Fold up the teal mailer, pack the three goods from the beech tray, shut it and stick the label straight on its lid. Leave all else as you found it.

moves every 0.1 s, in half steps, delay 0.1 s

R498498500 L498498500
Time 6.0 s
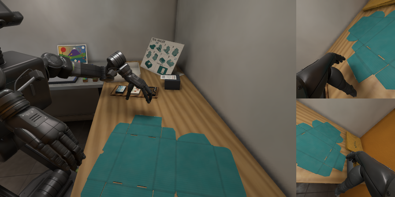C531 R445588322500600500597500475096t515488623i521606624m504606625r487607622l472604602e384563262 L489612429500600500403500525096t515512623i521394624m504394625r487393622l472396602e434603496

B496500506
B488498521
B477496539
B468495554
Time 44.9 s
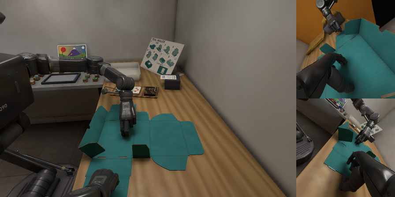C531 R465638323500599514499486599025t516519606i517574608m506544574r490540566l479539559e395590276 L474637400501600499489501599070t515498624i524412625m506413625r490459565l479460558e423584483

hold
R500498504
hold
hold
R500498502
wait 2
R500514506
R500526512e502504504
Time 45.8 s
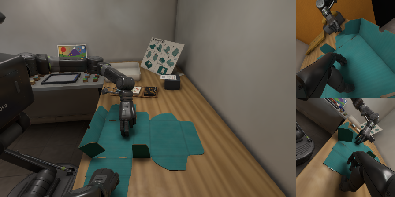C531 R465638324500599514499486599025t516519606i517574608m506544574r490540566l479539559e395590276 L474637400501600499489501599070t515498624i524412625m506413625r490459565l479460558e423584483

R500524518
R500504520502500500500
R498488516514500502500
R498474512528500502500t501500500
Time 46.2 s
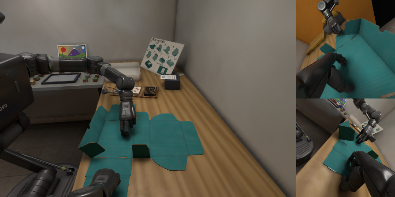C531 R465641326500599515499485599026t516518607i517574608m506544574r490540566l479539559e395591277 L474637400501600499489501599070t515498624i524412625m506413625r490459565l479460558e423584482

R500458512536500499500t501502499
R498450518534498499500
R498450528528498500500t501504498
R499454538518498502500
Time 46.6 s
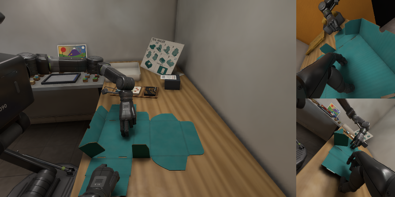C531 R465633328500593536499464593028t517516607i517574608m506544574r490540566l479539559e394593276 L474637400501600499489501599070t515499624i524413625m506414625r490459565l479460558e423584483

R499462548502498500500t501505498
R499470548490498500500
R498484518488498500500t500504499
R498498480t499502500e498488494
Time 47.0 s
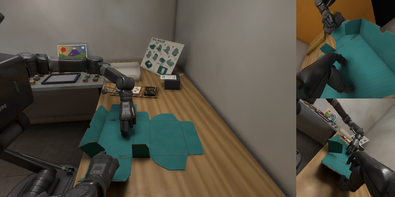C531 R465625334500594535499465594023t518521605i517574608m506544574r490540566l479539559e396590277 L474637400501600499489501599071t514499624i524413625m506414625r490459565l479460558e423584483

R499516456t498501500e492496492
R499528456500502500500t499498501
R500544472494500502500
R500546486486500500500t500498501
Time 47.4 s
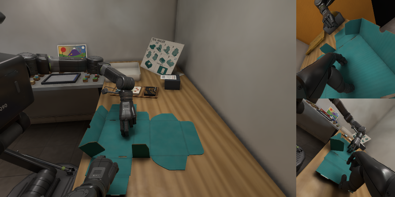C531 R465629327500594534499466594023t517521606i517574608m506544574r490540566l479539559e394591276 L474637400501600499489501599071t514499624i524413625m506413625r490459565l479460558e423584483

R500550494482500500500
R500546496484500500500
R500530498490500500500
hold
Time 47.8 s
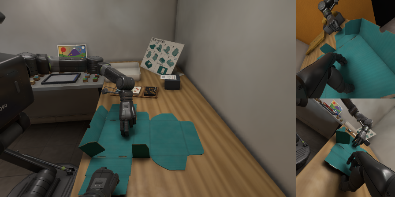C531 R465639325499597524499476597024t517520606i517574608m506544574r490540566l479539559e395592277 L474637400501600499489501599071t514499624i524413625m506413625r490459565l479460558e423584483

hold
hold
R496500532t500502500i500497500
R495502558504502500500t500504500i500495500e502504502
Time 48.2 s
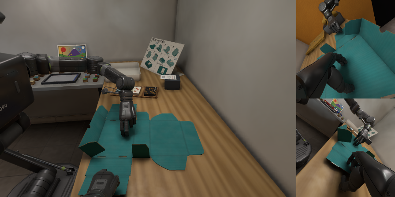C531 R465640326500597523499477597024t517520606i517574608m506544574r490540566l479539559e395592277 L474637400501600499489501599071t514499624i524413625m506414625r490459565l479460558e423584483

R495494552510502500500i500495500
R498482522516502500500t501504500i501495500
R500478502516500498500t500499500i501495500
R500484498512500498500t500498500i501495500
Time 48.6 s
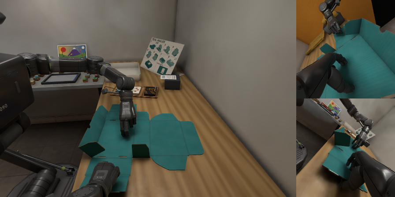C531 R465638333500595531500469595017t517523607i518567608m506544574r490540566l479539559e394593277 L474637400501600499489501599071t514499624i524413625m506414625r490459565l479460558e423584483

R500488496510500500500i500495500
R500488496510500502500i500495500
R500488498510500500500i500495500
R500488498510500500500i501495500
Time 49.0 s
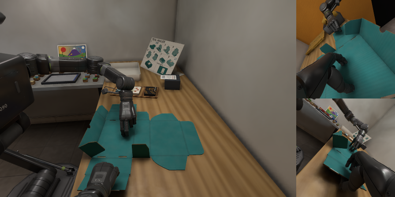C531 R465635332500593538500462593017t517521607i518561608m506544574r490540566l479539559e394594277 L474637400501600499489501599071t514499624i524413625m506414625r490459565l479460558e423584483

R500490498510500500500i501495500
R500490498510500500500i501495500
R500492500i500495500
R500492500i500495500
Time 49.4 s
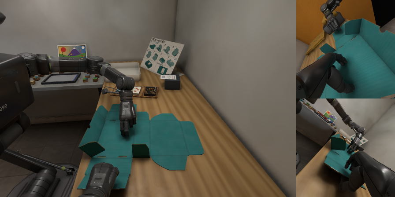C531 R465634332500590543500457590014t517521607i519555608m506544574r490540566l479539559e393595277 L474637400501600499489501599071t514499624i524413625m506414625r490459565l479460558e423584483

R500490502t500502499i500499499
R500488504498500500500t500506499i501497497m500500498r500500498l500500499
R500480514486500500500t501510497i502494495m500500497r500500497l500500497
R500472526474500500500t501511496i502491494m500500497
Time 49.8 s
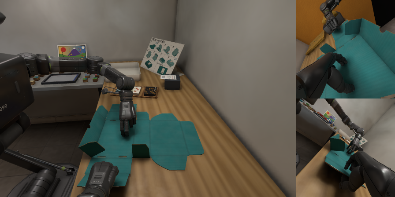C531 R465632332500591541500459591007t517526606i520551606m506544572r490540565l479540558e394594276 L474637400501600499489501599071t514499624i524413625m506414625r490459565l479460558e423584483

R500470532466500500500t501508497i501494496m500500497r500500497
R500478532464500501500t501509498i501493498m500500497r500500497l500500498
R500486532462500501500i502492497m500500497l501501498e522460510
R498490530464500501500t501508498i502490496m500500497r500500497l501501498
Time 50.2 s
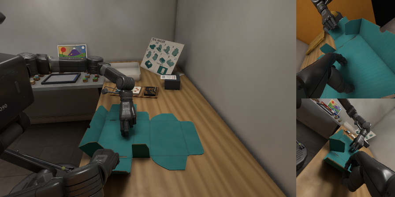C531 R465627337500598517500483598000t518533606i520548606m506544569r490540561l479540555e397587277 L474637400501600499489501599071t514499624i524413625m506414625r490459565l479460558e423584483

R498494530464500501500t501508496i503489493m500500497l500501498
R500498530464500501500m500500497r500501497l500500498
R500500532464500501500m500500497l500500498
R498502532464500501500
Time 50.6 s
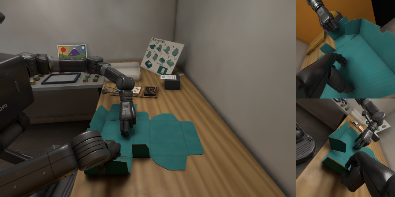C531 R465627341500600492500508600000t518533607i520547607m506545566r491541558l479541553e403581281 L474637400501600499489501599071t514499624i524413625m506414625r490459565l479460558e423584483

R498504534464500501500t500508494m500500497r499501498l500501498
R498504534464500501500
R498506532464500501500
R498504530466500498500
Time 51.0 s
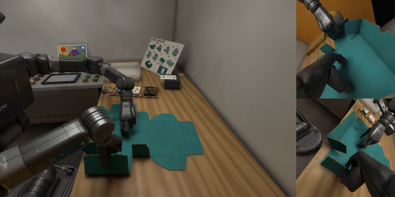C531 R465627346500595468500532595000t518533607i520547607m506546563r490542556l478542551e410576289 L474637400501600499489501599071t514499624i524413625m506414625r490459565l479460558e423584483

R498482534478500498500e529470538
R499458540490500500500
R499446546
R499450552504500502500
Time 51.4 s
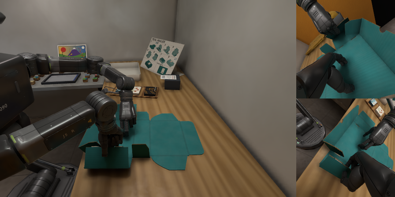C531 R465621352501590457500543590000t518533608i520547607m506546563r490542556l478542551e415571296 L474637400501600499489501599071t514499624i524413625m506414625r490459565l479460558e423584483

R499458558508500502500i503489490m500500499r500501499
R499468564512500502500
R497482568516498500500
R497496564518500500500
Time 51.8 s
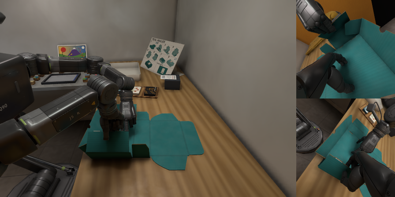C531 R465614364501593463501537593000t518533607i520549608m506546562r490543556l478542551e418569302 L474637400501600499489501599071t514499624i524413625m506413625r490459565l479460558e423584483

R499502542514500502500
R498506518
hold
hold
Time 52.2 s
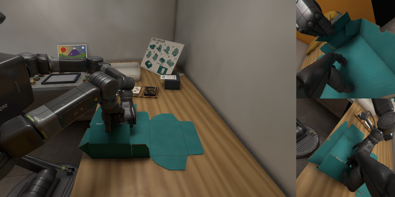C531 R465614370501595468501532595000t518533607i519549608m506546562r490543556l478542551e419570304 L474637400501600499489501599071t514499624i524413625m506413625r490459565l479460558e423584483

R498502478506498502500t499506496i502490492 L492496492500496502500
R499498454510498502500t500502499i501496498e479504458 L488464484500492502500
R499496438514500502500t500499500i500500501 L478426492500490500500i500499500
R495492438516500502500t500498500i500501500 L470398514502488498500t501500500i500499500m500499500r500501501l500500501
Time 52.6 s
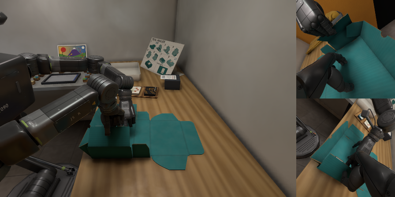C531 R465613363501596472500528596000t518533607i520550609m506546562r490543556l478542551e416570297 L472631398500600499485501599069t515495624i524412625m506411625r490459565l479460558e423580484

R493490444518500502500t500497500i500502500 L459398543504486500500e477440552
R495486450520500500500t500497500i499503500m500501500 L453410561506486502500e469442558
R499470460526500500500t500495500i499507500m500500502r500499502l500499501 L447436577510486504500l501501501
R500450474530500500500t499492499i498515499m500499506r500499504l500499503 L443456589514486506500
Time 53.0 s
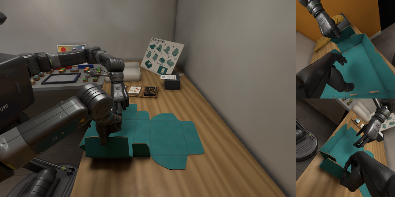C531 R465610353501599486500514599006t518529607i519553609m506546562r490542556l478541551e409573288 L463613410500600504476496597070t515496624i524411625m506411625r491460566l479461559e417569496

R500434508524502502500t498488501i498516499m500496506l500498506 L441470597516486508500
R499438544516504502500t498489501i498517499m500500506r500499506 L443474599516486508500
R501466574508508500500t498493500m500500506l500499502e522484532 L443476599516484508500e441478561
R503502588504510500500t499499499m500500505r500500503l501500502e527494538 L441478599516484506500e435480557
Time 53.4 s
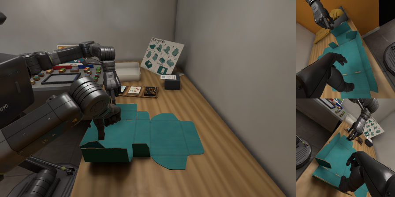C531 R465599360500600500503500600027t516516608i517573608m506544570r490541562l478539556e410571289 L452607430495599514466485593070t515496624i524411625m506411625r491460566l479461560e405565509

R503528588500510500500t500502499m500499504r500500502 L441478597518486506500e435482551
R505540586502510500500t501503499r500500502 L445478591516486508500
R505544584502510498500l500500502 L465484559512492506500
R505542578502510498500r500500502 L484492524
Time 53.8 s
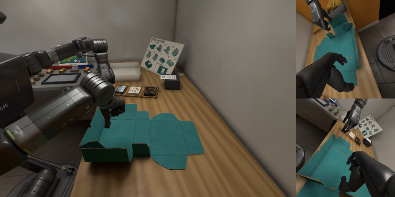C531 R466606378500600500510500599025t516519606i516575607m506543574r490541565l479539558e416573298 L441604447489597523458475587070t515496624i524411625m506411625r491460566l479461560e392563519

R503524550r500499501
L500498496500500500500
R498498498
hold
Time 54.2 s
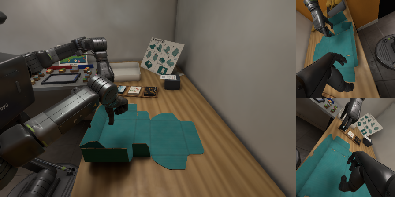C531 R467610385500600500513499599025t517519606i516575607m506543574r490540566l478539559e418575301 L441603447489597524459474587070t515496624i524411625m506411625r491460566l479461560e392563519

hold
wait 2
R498500496 L500500498
hold
hold
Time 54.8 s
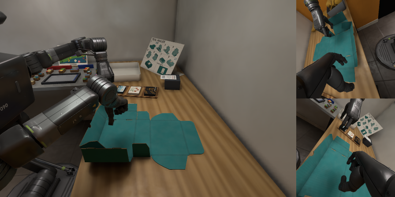C531 R467610384501600501513499599025t517519606i516575607m506543574r490540566l478539559e418575301 L441604447489597524459474587070t515496624i524411625m506411625r491460566l479461560e392563519

hold
Li500499500
Lt500502500i499497500m500505499
Lt500507501i496492501m499522491
Lt500512500i494487500m499538473
Lt500513498i494488498m500538459
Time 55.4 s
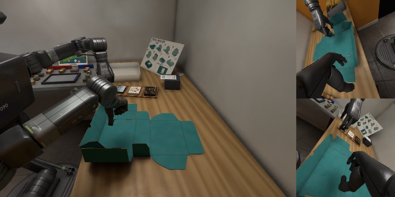C531 R467610384501600501513499599025t517519606i516575607m506543574r490540566l478539559e418575301 L441604447489597524459474587070t515500625i522405626m506425620r491460566l479461560e392563519

Lt500509498i495492498m500523460
Li498496499m500508480
Li498498500m501502490
Lt500501500m501500496
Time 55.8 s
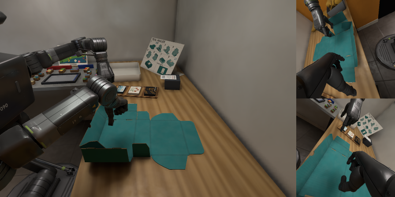C531 R467610384501600501513499599025t517519606i516575607m506543574r490540566l478539559e418575301 L441604447489597524459474587071t515512623i516394624m505456579r491460566l479461560e392563519

hold
hold
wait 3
Rt500499503i500503505m500500503
Rt502492512i501512514m499504520
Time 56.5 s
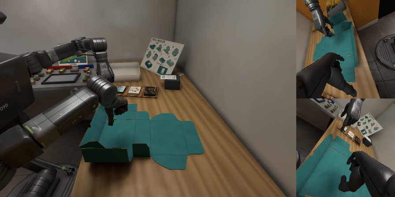C531 R467610384501600501513499599025t517519606i516575608m506543574r490540566l478539559e418575301 L441604447489597524459474587072t515512623i515395624m507456575r491460566l479461560e392563519

Rt501482517i501523517m498525543
Rt498473513i504523511m499549545
Rt499478505i505515503m500558529
Rt499486500i506505500m502534509
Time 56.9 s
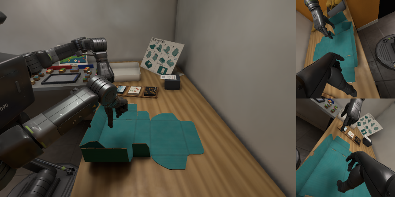C531 R467610384501600501513499599076t517497624i519600625m504576622r490540566l478539559e418575301 L441604447489597524459474587072t515512623i515395624m507456575r491460566l479461560e392563519

Rt499494499i504504499m502520500
hold
Rm500506500
hold
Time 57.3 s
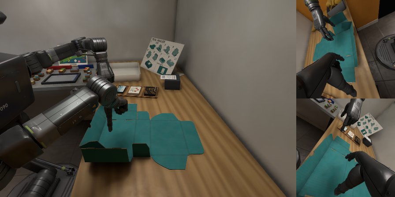C531 R467610384501600501513499599096t515488623i524605624m507606625r490540566l478539559e418575301 L441604447489597524459474587072t515512623i515395624m507456575r491460566l479461560e392563519

hold
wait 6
R498532500500502500500t500505501i500491501m500495500 L476512506496496498500t500495501i500511502
R498568502t500510501i500485501m500489500e498530500 L454526515492490496500t500490501i500517499
R498592504500502502500t500512501i500486501m500488500e496542500 L440536521488488494500t500489501i500517496
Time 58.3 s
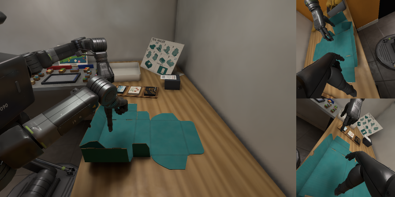C531 R467614384500600500513499599096t515490624i524600625m506604625r490540566l478539559e417578301 L439606448489597522457476587066t515509624i515401625m507456575r491460566l479461560e388565522

R498588504502502500500t500512500i500494500m500488500e496542502 L444532519488490494500t500489500i500513489
R498582504t500506500i500497500m500495500 L462520513t500489495i501512485
R500570502t500501500i500499500m500499500 L486506502498498500500t500488488i501510488
R500560500t500501500i500499500m500498500 Lt500488483i500503493
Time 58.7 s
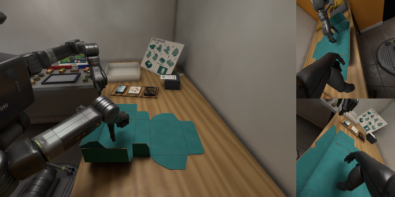C531 R467631386500600501514499599073t515503624i524590625m506592625r490540566l478539559e417586302 L430611451491599515451483586040t515494622i516422611m507456575r491460566l479461560e377567527

R500548498 Lt501491486i500502498
R498524498 Lt500496498i501503499
Rt499506501i500498500 Lt500495504i502509498m500500498r499499498l500499498
Rt500511501i500496500m500497500r500501498l501500498 Lt500497498i500501500m499500500r500499500l500499500
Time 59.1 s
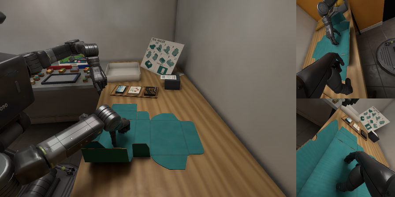C531 R467637386501600501515499599075t516500624i524589625m506590625r490540566l478539559e416588302 L430611451491598515451483586028t516484609i517426607m507456575r491460566l479461560e378567526

Rt500512501r500500497 Lt500497497i500503500m500500499l500500499
Rt500511500l501500497 Lt500491494i500506498m500500497r500500498l500500498
Rr500500497 Lt500502499i499497501m500500501r500500501l500501500
Rt499509500i500499500r500500497l500500498 Lt500502499i499495501m500500501l500500501
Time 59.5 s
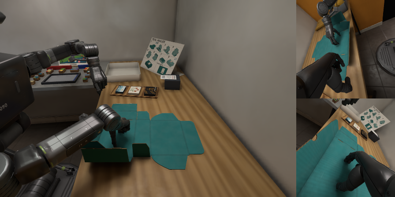C531 R467637386501600501515499599073t516501624i524588625m506590625r490540563l479539557e416588302 L430611451491598515451482586018t516477607i517432606m506456572r490460564l479461558e378568526

Rt499508501m500498501l500501498 L502496498
Rt499507501i500500501r500501499
Rt499506501l500501500
Rt499505500i500501500r500501501l500500502
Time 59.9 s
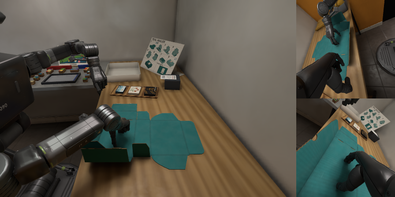C531 R467637386501600501515499599073t516501624i524587626m506590625r490541561l479540554e416588302 L430611451491598515451482586025t516481606i516426608m506456574r490460566l479461559e378567526

Rt499507501i500500499m500498500r500500502
R496522496500500502500t500512501i500498500m500496500r499500500l500499500
Rt500511501r500501498l500500498 Li503505503
Rt500509500i500499500m500498500
